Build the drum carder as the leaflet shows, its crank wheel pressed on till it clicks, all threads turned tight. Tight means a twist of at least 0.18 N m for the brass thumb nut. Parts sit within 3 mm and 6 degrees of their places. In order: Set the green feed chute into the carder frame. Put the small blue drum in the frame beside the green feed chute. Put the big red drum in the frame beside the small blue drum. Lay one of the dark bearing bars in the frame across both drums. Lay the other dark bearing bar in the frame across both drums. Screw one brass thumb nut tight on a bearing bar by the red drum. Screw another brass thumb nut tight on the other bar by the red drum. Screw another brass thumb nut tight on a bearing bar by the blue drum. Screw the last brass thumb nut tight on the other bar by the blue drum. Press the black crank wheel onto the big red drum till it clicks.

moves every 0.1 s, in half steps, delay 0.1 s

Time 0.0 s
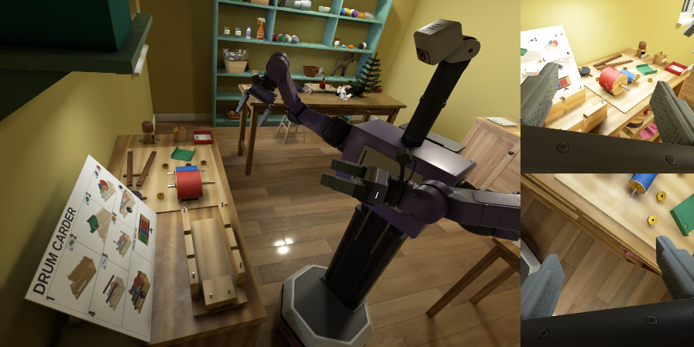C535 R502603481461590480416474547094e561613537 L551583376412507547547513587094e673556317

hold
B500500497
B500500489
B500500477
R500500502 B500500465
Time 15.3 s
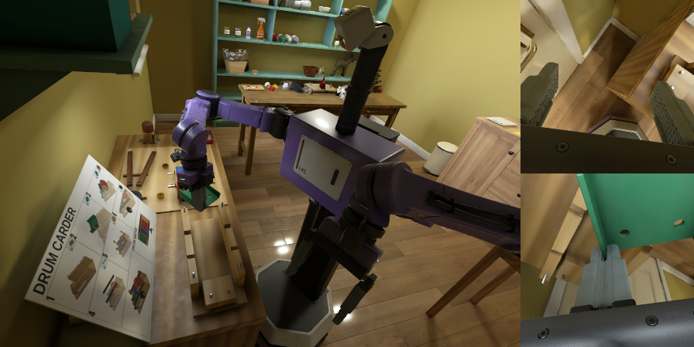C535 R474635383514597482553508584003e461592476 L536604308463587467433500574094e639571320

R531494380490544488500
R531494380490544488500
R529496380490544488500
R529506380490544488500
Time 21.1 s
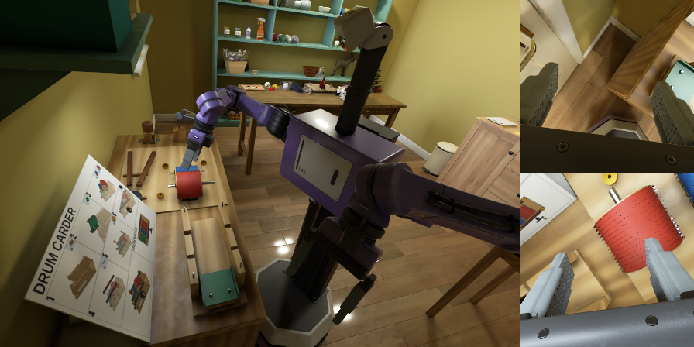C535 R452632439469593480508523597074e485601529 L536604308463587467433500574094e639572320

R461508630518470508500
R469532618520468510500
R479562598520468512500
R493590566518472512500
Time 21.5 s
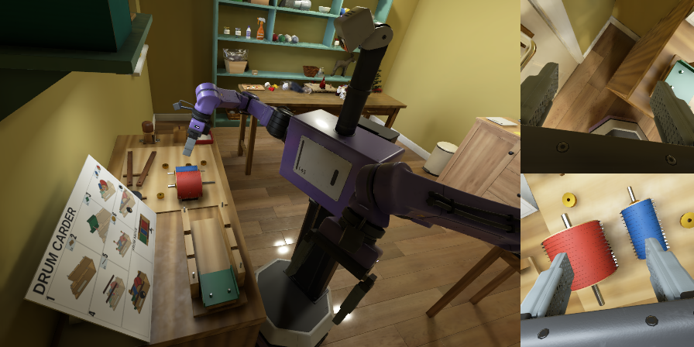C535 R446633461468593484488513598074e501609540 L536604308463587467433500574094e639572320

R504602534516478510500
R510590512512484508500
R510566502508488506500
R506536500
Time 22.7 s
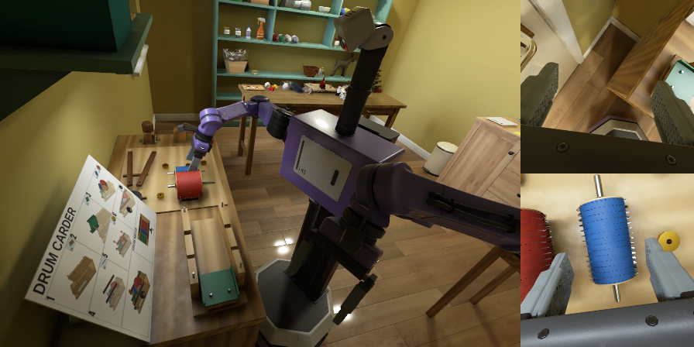C535 R445658469464592488470500595074e513613544 L536604308463587467433500574094e639572320

R478556494
R482542494
R490524496
hold
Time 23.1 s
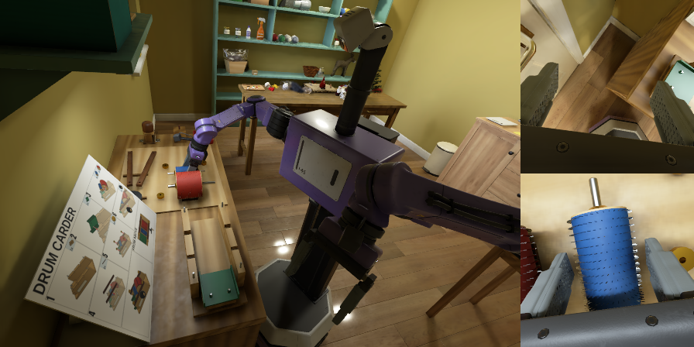C535 R441667468464592489470500595074e510613543 L536604308463587467433500574094e639572320

hold
hold
R500500500500500500477
hold
hold
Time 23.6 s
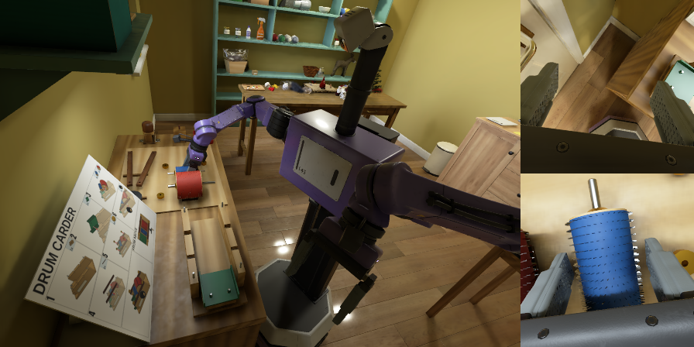C535 R441668468464592489470500595066e509613543 L536604308463587467433500574094e639572320

hold
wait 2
R500478500
R500454500
R500420500
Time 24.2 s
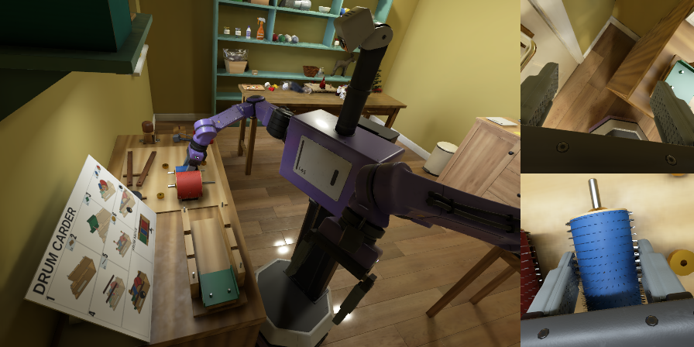C535 R441666468464592488470500595059e509613543 L536604308463587467433500574094e639572320

R500396498
R502380492
R504378480
R511394450
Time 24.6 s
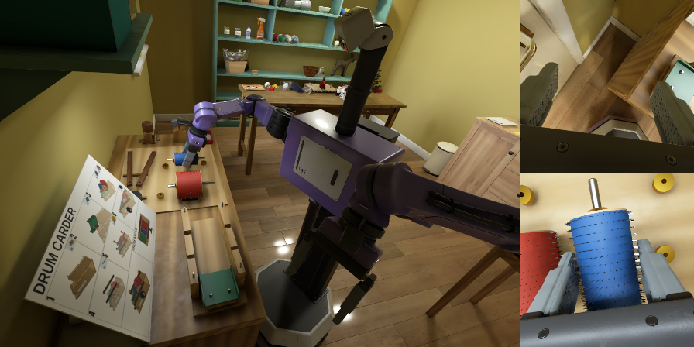C535 R441648467464592488470500595059e508612543 L536604308463587467433500574094e639572320

R519418420
R527450394500498500500
R533476382
R541492378
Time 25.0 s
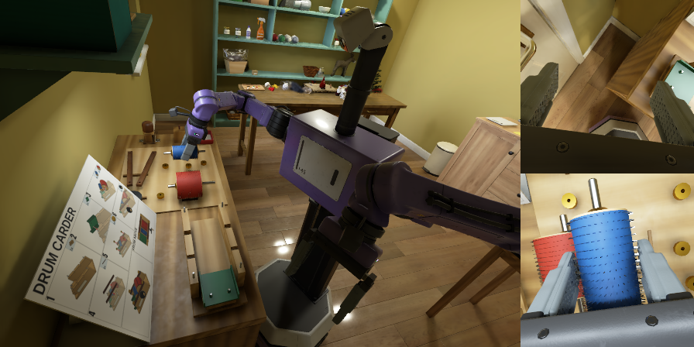C535 R444635453464593489470500595059e495607537 L536604308463587467433500574094e639572320

R547498377
R553500379
R559500381
R563500385e433458391
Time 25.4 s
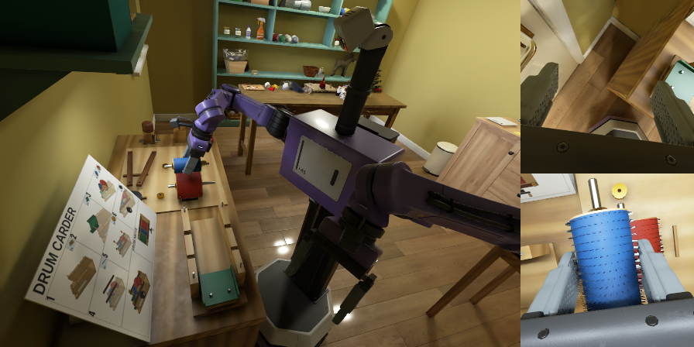C535 R452634431464592489469500595059e478598522 L536604308463587467433500574094e639572320

R567500387500498500500
R567500387
R567500387
R565500385
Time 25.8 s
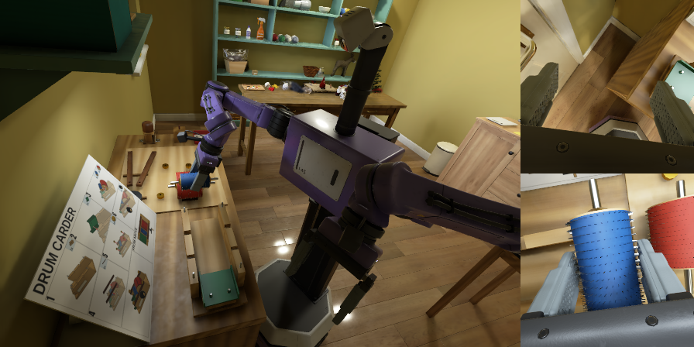C535 R463635411464592489469499595059e467590502 L536604308463587467433500574094e639572320

R561500383
R557500381498498500500
R555502381
R553510381e513502370
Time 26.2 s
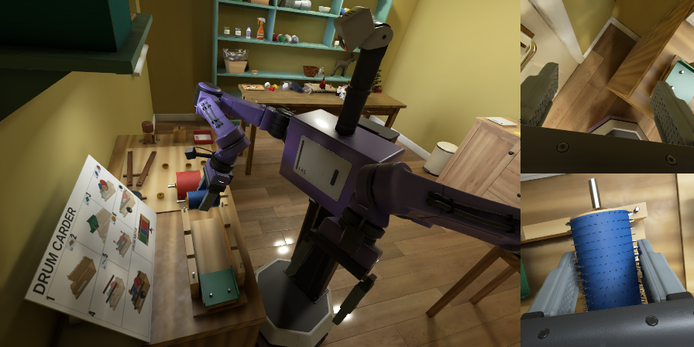C535 R473635390464592489469499595059e463585477 L536604308463587467433500574094e639572320

R551522385
R545544398
R539558412
R527556436
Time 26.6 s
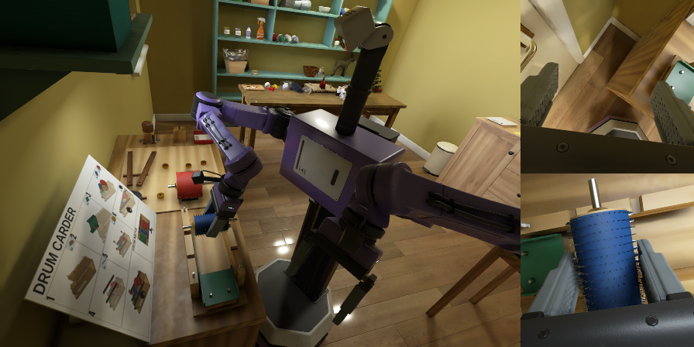C535 R482640370464593489468499595059e465586455 L536604308463587467433500574094e639572320

R518544456
R508526476
hold
R500502498
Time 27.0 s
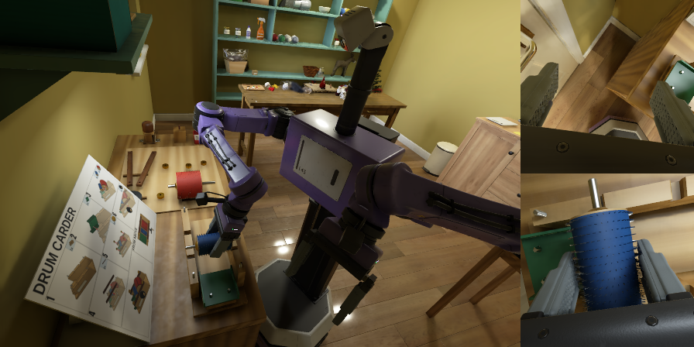C535 R485647363464592488468500595059e468590445 L536604308463587467433500574094e639572320

hold
hold
R498518500
R498538502
R498548502498498500500
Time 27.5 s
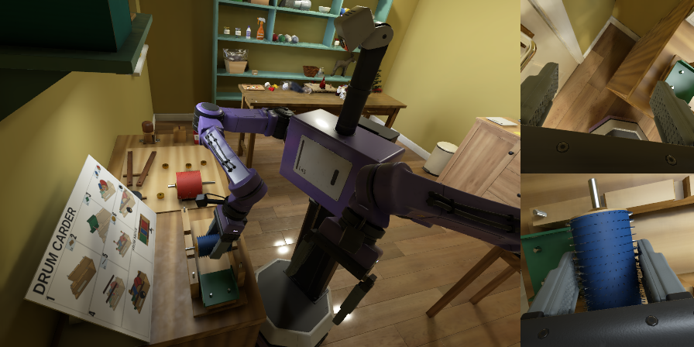C535 R485649362464592488468500595059e468591444 L536604308463587467433500574094e639572320

R498544502
R500534500
R502526500
R502516500
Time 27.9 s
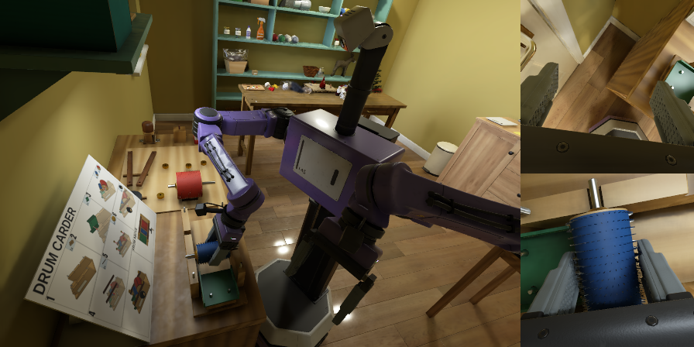C535 R484657363464592487467501594059e468596445 L536604308463587467433500574094e639572320

hold
hold
R500502500500500500512
hold
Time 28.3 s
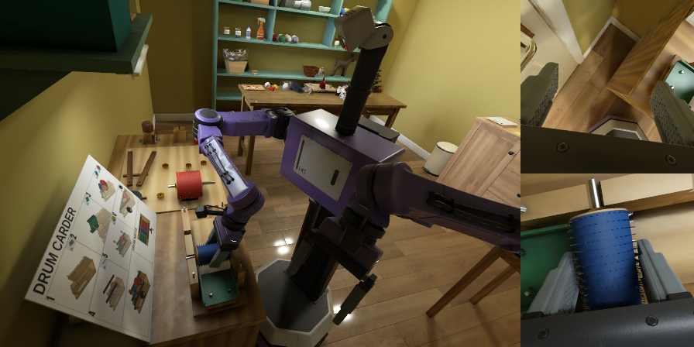C535 R485658363464592487467501595059e468597444 L536604308463587467433500574094e639572320

hold
hold
R500496502
R508480504
R514460506
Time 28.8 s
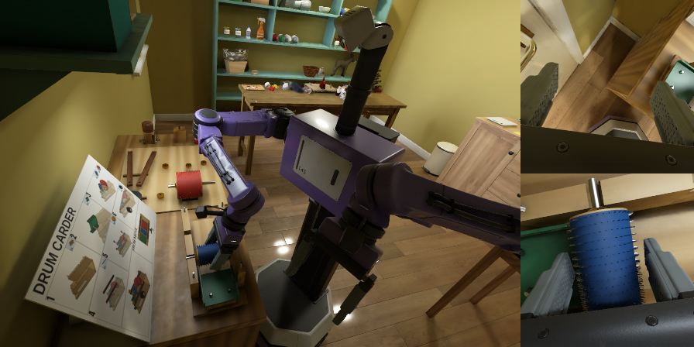C535 R485658363464592487467501595071e468597444 L536604308463587467433500574094e639572320

R524440508
R524430514502498500500
R510430534504490498500
R491436556506478496522
